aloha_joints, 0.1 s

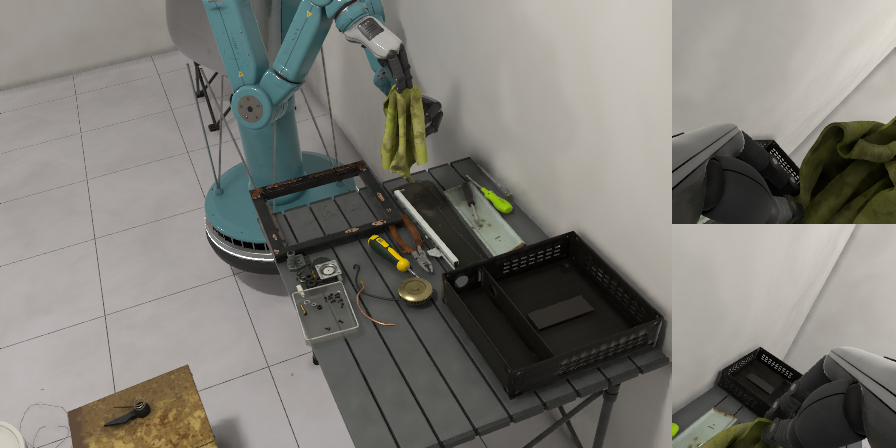R joints 28 13 -8 143 -9 -108 48, 507 -257 314, 30 14 -94, 78 -61 15, 0, tips 16 40 125, 22 53 126, 3 48 126. L joints 35 -6 -57 68 65 9 35, 512 -217 191, 9 -99 -6, -100 -9 1, 0, tips 14 -42 125, 22 -51 125, 5 -51 125. Torso joints 134. Camera 947 -1327 906, -39 68 -62, 90 43 -10
[0.604, -0.097, -1.000, 1.179, 1.141, 0.159, 0.609, 0.00, 0.014, -0.042, 0.125, 0.022, -0.051, 0.125, 0.005, -0.051, 0.125, 0.487, 0.227, -0.136, 2.498, -0.156, -1.887, 0.831, 0.00, 0.016, 0.040, 0.125, 0.022, 0.053, 0.126, 0.003, 0.048, 0.126, 0.134]

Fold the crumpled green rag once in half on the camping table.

[0.604, -0.053, -0.926, 1.289, 1.096, -0.094, 0.582, 0.00, 0.020, -0.078, 0.105, 0.018, -0.028, 0.113, 0.005, -0.039, 0.119, 0.489, 0.227, -0.136, 2.499, -0.157, -1.890, 0.831, 0.00, 0.020, 0.079, 0.104, 0.019, 0.026, 0.112, 0.005, 0.035, 0.118, 0.133]
